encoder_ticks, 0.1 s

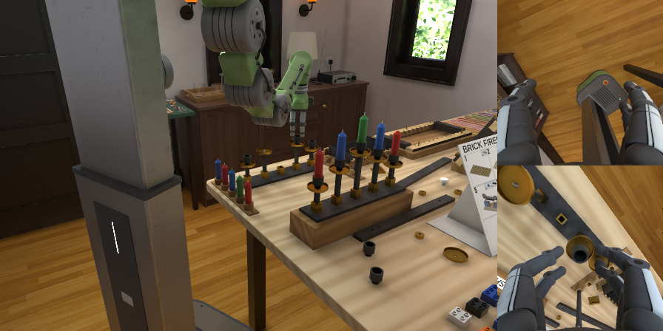R joints -10 27 19 69 116 152 103, 589 -106 172, 0 0 -100, 92 40 0, 48, tips 18 -32 147, 18 32 146, -18 32 147, -18 -32 147. L joints 80 -45 64 91 57 -144 111, 129 464 127, 0 0 -100, 70 -71 0, 126, tips 18 74 147, 18 -74 147, -18 -74 147, -18 74 147. Torso joints 745. Base. Camera -593 -709 599, 75 53 -40, 57 -82 -2
1931,2355,2260,2835,3367,3782,3219,48,18,-32,147,18,32,146,-18,32,147,-18,-32,147,2958,1540,2779,3084,2692,415,3312,126,18,74,147,18,-74,147,-18,-74,147,-18,74,147,745,0,0,2048

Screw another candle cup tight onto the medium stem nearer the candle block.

1973,2299,2384,2801,3268,3895,3086,47,18,-32,147,18,32,146,-18,32,147,-18,-32,147,2958,1539,2779,3085,2692,415,3311,126,18,74,147,18,-74,147,-18,-74,147,-18,74,147,745,0,0,2048
